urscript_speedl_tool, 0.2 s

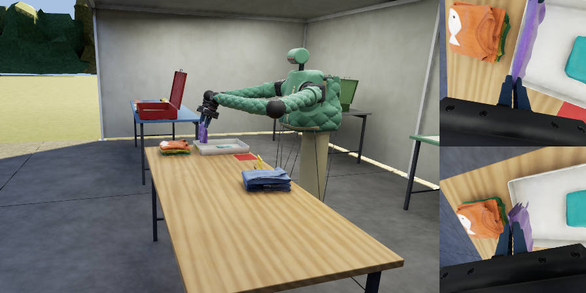R -127 441 2376, -27 95 -16, 90 31 30, 4. L -86 441 2251, -32 95 -3, 90 31 29, 5. Base. Camera 644, 1 25 97, 100 -3 0

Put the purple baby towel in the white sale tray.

speedl(in_tool([0.015, 0.009, 0.068, 0.00, 0.00, 0.00]), a=5) # right
rq_move(240) # right
speedl(in_tool([0.006, 0.007, 0.066, 0.00, 0.00, 0.00]), a=5) # left
rq_move(239) # left
set_base([0.000, 0.000, 0.00])
